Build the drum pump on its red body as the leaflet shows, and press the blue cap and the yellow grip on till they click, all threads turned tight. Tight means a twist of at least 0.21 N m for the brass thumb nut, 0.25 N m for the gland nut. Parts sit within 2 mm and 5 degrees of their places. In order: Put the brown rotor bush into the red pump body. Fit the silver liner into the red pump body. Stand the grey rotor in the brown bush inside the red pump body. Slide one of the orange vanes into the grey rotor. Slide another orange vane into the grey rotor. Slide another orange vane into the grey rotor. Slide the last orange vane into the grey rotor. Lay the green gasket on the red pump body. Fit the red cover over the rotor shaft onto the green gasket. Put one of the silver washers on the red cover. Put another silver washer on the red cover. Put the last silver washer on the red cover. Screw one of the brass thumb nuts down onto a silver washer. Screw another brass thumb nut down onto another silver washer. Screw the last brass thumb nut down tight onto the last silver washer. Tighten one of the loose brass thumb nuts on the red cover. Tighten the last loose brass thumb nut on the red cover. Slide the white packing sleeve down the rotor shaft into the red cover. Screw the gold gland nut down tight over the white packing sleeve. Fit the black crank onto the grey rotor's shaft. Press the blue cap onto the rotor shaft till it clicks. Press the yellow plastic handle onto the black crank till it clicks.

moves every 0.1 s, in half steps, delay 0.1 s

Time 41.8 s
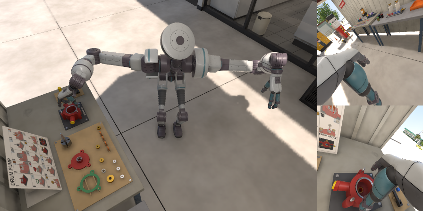C548 R332780502497600499400497505083t521490653i525628654m507558612e363752614 L674742479500600499499501600119t521514652i530370654m506370654e703763585

Rm500499493
Rm500500495
Rt500501500i499499500m500500496
R501496494498498500500t500504501i499495501
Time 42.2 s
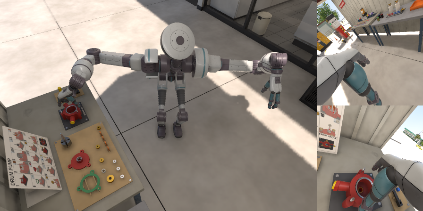C548 R332780502497600499400497505086t521486652i522629653m508554595e363752614 L674742479500600499499501600119t521514652i530370654m506370654e703763585

R503492484500496500500t500508501i499492501
R503486472500492500500t500510501i500491501
R505480460500490500500t500511501i500490501
R506478452500490502500t500511500i500490500e489498456
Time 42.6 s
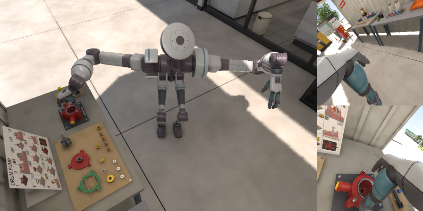C548 R333779498497600498400497502074t521494653i521621654m508554593e363752612 L674742479500600499499501600119t521514652i530370654m506370654e703763586

R507478444500490502500t500511500i500489500
R506480442500488500500t500511500i500489500
R506482440500488500500t500511500i500489500
R508484440500490502500t500511500i500489500
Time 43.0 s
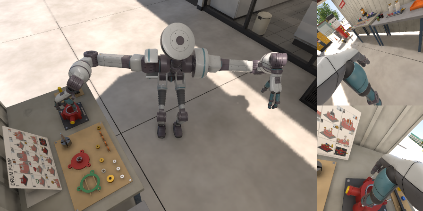C548 R334774487497600498400497494054t521507653i521608655m508554593e360750602 L674742479500600499499501600119t521514652i530370654m506370654e703763585

R508486440500490502500t500510500i500489500
R508488440500490500500t500510500i500489500
R506488438500490500500t500509500i501489500
R506486438498488502500t500509500i501489500
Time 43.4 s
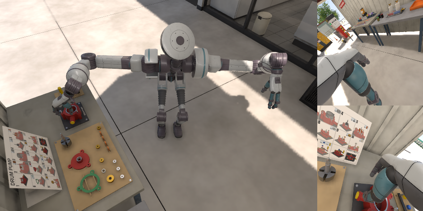C548 R336771474497600499401497486035t521519653i521594655m508554593e359748590 L674742479500600499499501600119t521514652i530370654m506370654e703763585

R508486440498488502500t500509500i501489500
R508488440500488502500t500510500i500495500
R508488440500488502500t500510500i500495500
R508488439500490500500t501503499i501495499m500500499
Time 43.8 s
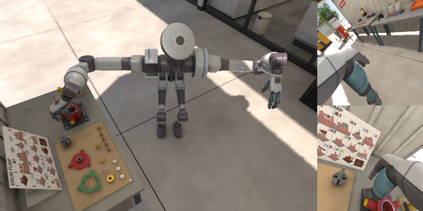C548 R337768460497600499403496477018t521530653i523582655m508554593e358746579 L674742479500600499499501600119t521514652i530370654m506370654e703763585

R506486440500490500500t500499500i500499500m500500499
R506488442498488502500t500501500i500498500m501500500
R507488446498490502500t500503500i500498500m500500501
R506490454500492502500t501515496i502486496m500500497
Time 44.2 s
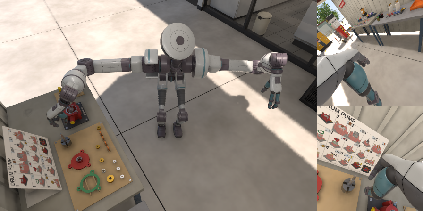C548 R339765447497600498405496469013t521533653i523579655m509554592e359745568 L674742479500600499499501600119t521514652i530370654m506370654e703763585

R505492460500492502500t500501500i500500501m499500500
R503494472t500504499i500497499
R503496482498496500500t500509498i501492498m500500498
R501498492t500498501i500504500m500500501
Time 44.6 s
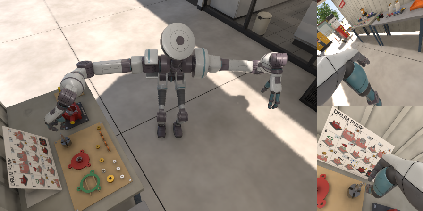C548 R340763438496600498407496464004t522540652i524575654m508554592e360744560 L674742479500600499499501600119t521514652i530370654m506370654e703763585

Ri499507502
hold
hold
R502510488e501494494
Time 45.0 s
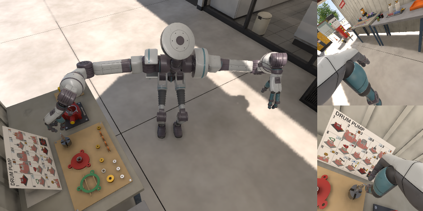C548 R340763437496600498407496463006t522539653i524577655m508554593e360744560 L674742479500600499499501600119t521514652i530370654m506370654e703763585

R503520480e502494488 Le501496504
R503528484
R501532494
R500534498
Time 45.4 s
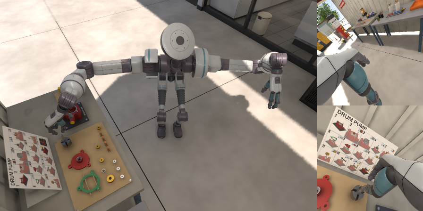C548 R340767434496600498407496463007t522538653i524578655m508554593e360743558 L674743479500600499499501600119t521514652i530370654m506370654e703763586

R500536500
R500532500
R500524500
R500514500
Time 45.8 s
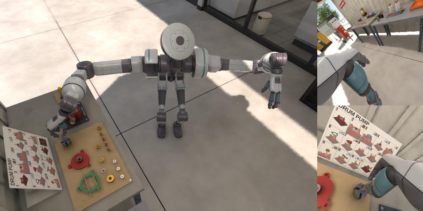C548 R340774434496600498407496463007t522538653i524578655m508554593e360745559 L674742479500600499499501600119t521514652i530370654m506370654e703763586

hold
hold
Rt500502500i500498500
Rt500505500i501494500
hold
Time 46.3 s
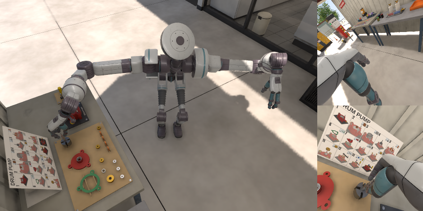C548 R340776434496600498407496463006t522539653i524577655m508554593e360745560 L674742479500600499499501600119t521514652i530370654m506370654e703763586

Rt500505500i501494500
Rt499499500i500494500
Ri500494500
hold
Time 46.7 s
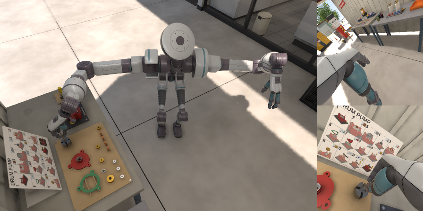C548 R341776434496600498407496463000t522542653i524570656m508554593e360745560 L674742479500600499499501600119t521514652i530370654m506370654e703763586

Rt501514496i502487495m500500498
Rt502525492i504477490m500499496
Rt504533487i506470484
Rt504529489i506473487m501500496
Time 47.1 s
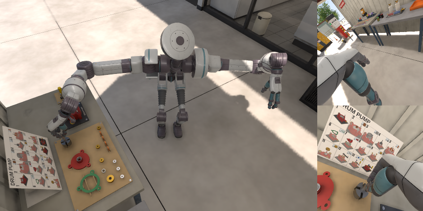C548 R340776434496600498407496463000t521544653i525568655m508554590e360745560 L674742479500600499499501600119t521514652i530370654m506370654e703763586

Rt503521493i504479491m501500496
Rt503514495i503486494m500500496
Rm500500496
Ri502485494m500500496
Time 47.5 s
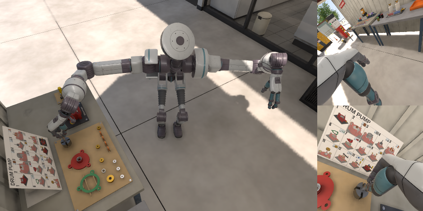C548 R340776434496600498407496463000t521544653i526568655m509554586e360745560 L674742479500600499499501600119t521514652i530370654m506370654e703763586

Rt502515496m500500496
Rm500500496
Rm500501497
hold
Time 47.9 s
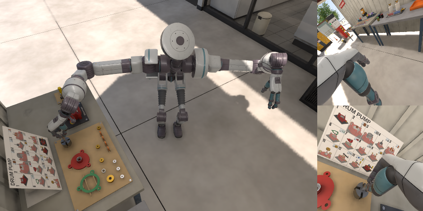C548 R341776434496600498407496463000t521544653i525568655m509554581e360745560 L674742479500600499499501600119t521514652i530370654m506370654e703763586

hold
Rm500501499
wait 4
R500488502
R500476502
R500466500t503517494i503483494
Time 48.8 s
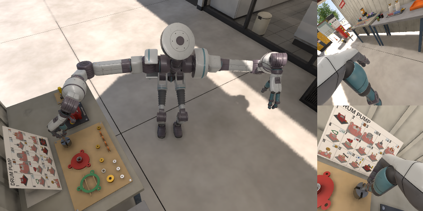C548 R340776434496600498407496463000t521544653i525568655m509556579e360745560 L674742479500600499499501600119t521514652i530370654m506370654e703763586

R502458502t504521492i504481492
R501452516t504524491i504480491
R497454532t503521491i503481490
R491466553t502518493i500484492
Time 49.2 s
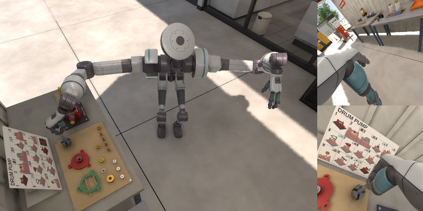C548 R341767435496600497407496463000t522550651i528561653m509556579e360744559 L674742479500600499499501600119t521514652i530370654m506370654e703763586

R491480569t499496502i494506502m500499514
R494490562t500499502i495504502
R497496530
Rt501503501i497500501
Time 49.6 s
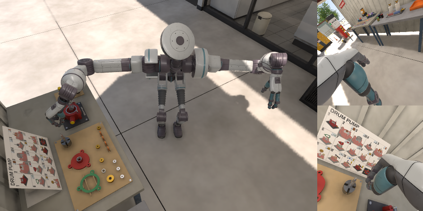C548 R339762448496600497407495463000t520549652i528565654m509554589e358745570 L674742479500600499499501600119t521514652i530370654m506370654e703763586

R501502496t502509497i501491497m500500499
Rt504523491i504478490m500500496
Rt504524491i504476490
Rt503516494i503484494m500500496
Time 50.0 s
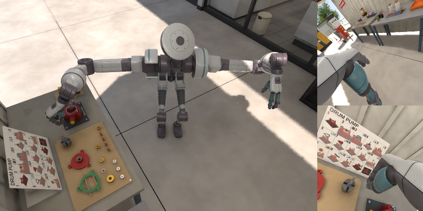C548 R339762448496600498407496463000t520550653i525564655m509554591e358745570 L674742479500600499499501600119t521514652i530370654m506370654e703763586

Rt502504499i501496499m500499499
Rt500477504i497529504m500500502
Rt498447502i497555501m500500505
Rt500440499i497559498
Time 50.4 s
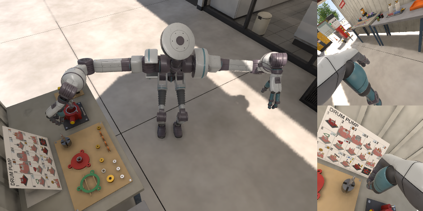C548 R339762449496600498407496463000t520548653i525568656m509554589e358745570 L674742479500600499499501600119t521514652i530370654m506370654e703763586

Rt502457496
Rt503478495i500519495
hold
Ri500504499
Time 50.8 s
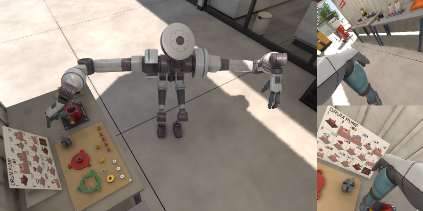C548 R339762449496600498407496463080t521490653i522626654m509554593e358745570 L674742479500600499499501600119t521514652i530370654m506370654e703763586

hold
Rt500503501i499499500
Rt500510502i499496501
R500500498t500513502i499494502
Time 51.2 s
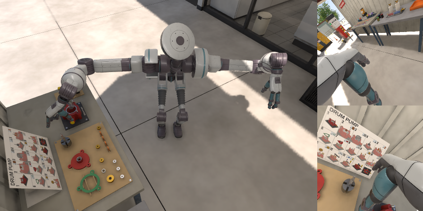C548 R339762449496600498407496463085t521486652i522629653m509554593e358745570 L674742479500600499499501600119t521514652i530370654m506370654e703763586

R501500494t500514501i500493501
R501502492t500511500i500492500
R500502490t500510500i500491500
R500500490t500510499i500491499
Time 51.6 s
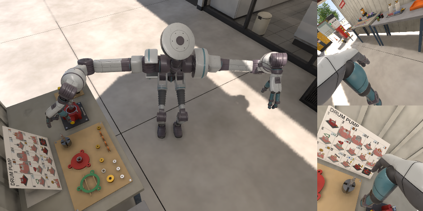C548 R339762448496600498407496463064t522502654i522618655m509554593e358745570 L674742479500600499499501600119t521514652i530370654m506370654e703763586

R500500488t500510500i500490500
R500502488t500511500i500490500
R500502486t500511500i500490500
R501502484t500509500i500489500
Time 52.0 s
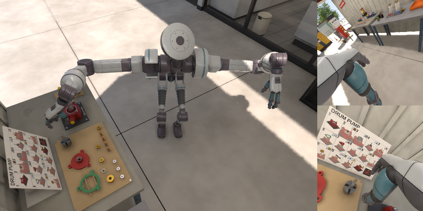C548 R339762445496600498407496463046t521514653i522606655m509554593e359744567 L674742479500600499499501600119t521514652i530370654m506370654e703763586

R501502484500498500500t500508500i500489500
R501502484t500508500i500489500
R500502486t500509500i501489500
R500502488t500509500i501489500
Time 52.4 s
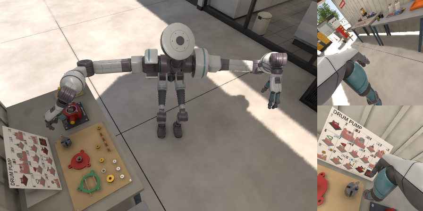C548 R339763442497600498408496462029t521525653i522593655m509554593e359744564 L674742479500600499499501600119t521514652i530370654m506370654e703763586

R502502488t500509500i501489500
R502500488t500504500i501494500
R500500490t500503500i501496500
R499500492t500501500i500499500
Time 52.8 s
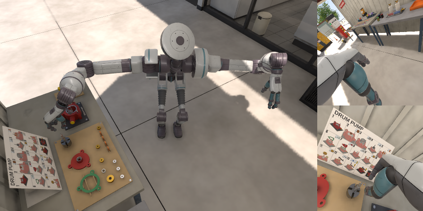C548 R339763439497600498408496462013t522534653i523580655m509554593e359744562 L674742479500600499499501600119t521514652i530370654m506370654e703763586

R499502494t500508498i501490498m500500499
R501500494t500501500i500499500m499500500
R501500496t500505499i501495499
R501500496t500499501i500504501m500500501
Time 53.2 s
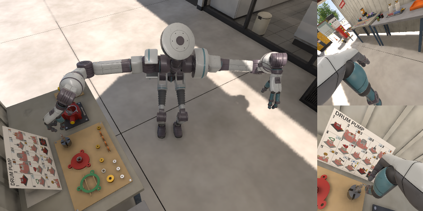C548 R339763437497600498408496462005t522539652i524574654m509554592e360744560 L674742479500600499499501600119t521514652i530370654m506370654e703763586

hold
Ri499504501
hold
hold
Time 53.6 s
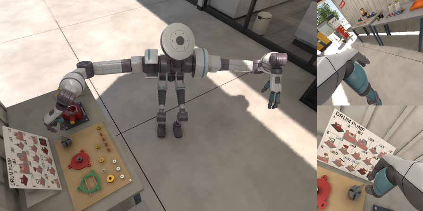C548 R339763437496600498408496462008t522538653i524578655m509554593e360744560 L674742479500600499499501600119t521514652i530370654m506370654e703763586

R504510490
R509520481500498500500
R509528483
R503534492
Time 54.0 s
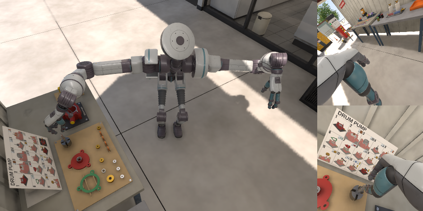C548 R340766434497600498408496461008t522538653i523579655m509554593e360744558 L674742479500600499499501600119t521514652i530370654m506370654e703763586

R500536498
R500534500
R500530500
R500526500
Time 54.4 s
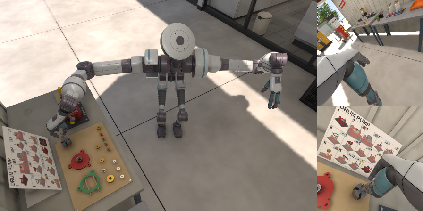C548 R341774434496600498408496461008t522538653i523579655m509554593e360745559 L674742479500600499499501600119t521514652i530370654m506370654e703763586

R500514502
hold
hold
hold
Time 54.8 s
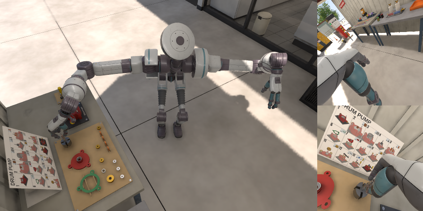C548 R341776434496600498408496461008t522538653i523579655m509554593e360746560 L674742479500600499499501600119t521514652i530370654m506370654e703763586

Rt500503500i500497500
Rt500506500i501494500
Rt500506500i501493500
Rt500506500i501493500
Rt500501500i501494500
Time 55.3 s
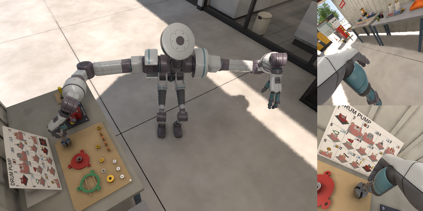C548 R341776434497600498408496461001t522543654i524573655m509554593e360746560 L674742479500600499499501600119t521514652i530370654m506370654e703763586

Ri501493500
Rt500508497i501492497m500500499
Rt502522493i503480492m500500496
Rt504533486i506470484
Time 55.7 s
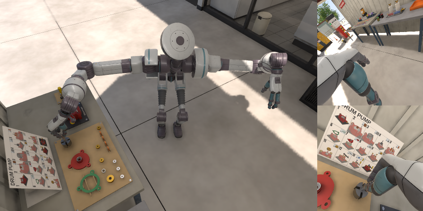C548 R340776434497600498408496461000t522543653i524569656m509554593e360746560 L674742479500600499499501600119t521514652i530370654m506370654e703763586

Rt505536484i507467483m500500496
Ri507467483m500500496
Rm500500496
Rt505534485m500500496
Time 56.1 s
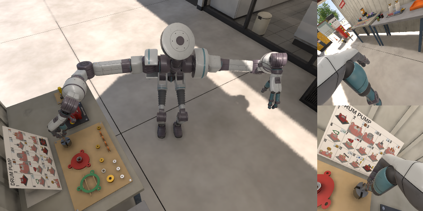C548 R341776434496600498408496461000t521546653i525569655m509554587e360746560 L674742479500600499499501600119t521514652i530370654m506370654e703763586

Rm500500496
hold
Rm500500496
hold
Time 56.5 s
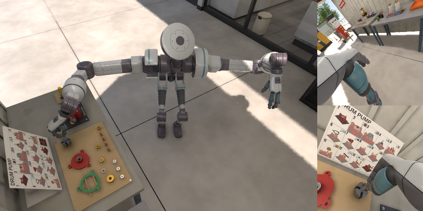C548 R341776434496600498408496461000t521545653i525569655m509555583e360746560 L674742479500600499499501600119t521514652i530370654m506370654e703763586

hold
Rm500501498
hold
R500498498
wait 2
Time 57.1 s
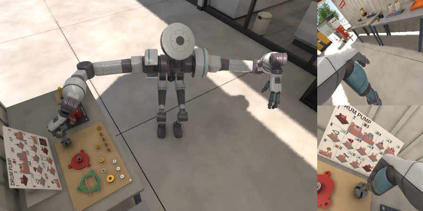C548 R341776434496600498408496461000t521546653i525569655m509556579e360746560 L674742479500600499499501600119t521514652i530370654m506370654e703763586

R500498500
hold
R500492500
R500480500
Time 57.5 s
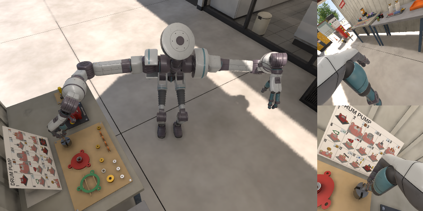C548 R341776434497600498408496461000t521546653i525569655m509556579e360746560 L674742479500600499499501600119t521514652i530370654m506370654e703763586

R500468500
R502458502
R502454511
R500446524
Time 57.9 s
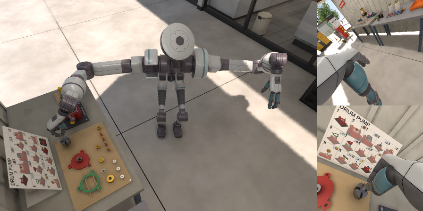C548 R340772434497600498408496461000t519546653i525568655m509556579e360745559 L674742479500600499499501600119t521514652i530370654m506370654e703763586

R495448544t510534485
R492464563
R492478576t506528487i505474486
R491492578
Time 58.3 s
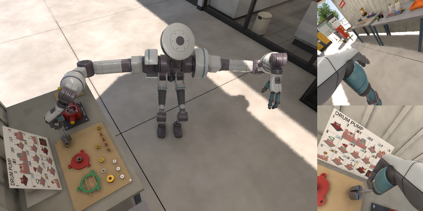C548 R339762443496600497408495461000t518552651i526561652m509556579e359744565 L674742479500600499499501600119t521514652i530370654m506370654e703763586

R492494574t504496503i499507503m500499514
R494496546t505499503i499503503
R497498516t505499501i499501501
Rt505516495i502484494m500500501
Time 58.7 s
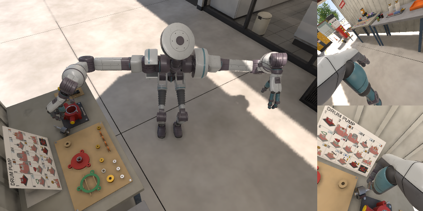C548 R338760457496600497408495461000t518550653i525566655m509554589e358745579 L674742479500600499499501600119t521514652i530370654m506370654e703763586

Rt505528489i505473488m500499496
R500502500500502500500t504520493i503481493
Rt503511496i502489496m500500496
R500500500t503503499i501497499m500500496
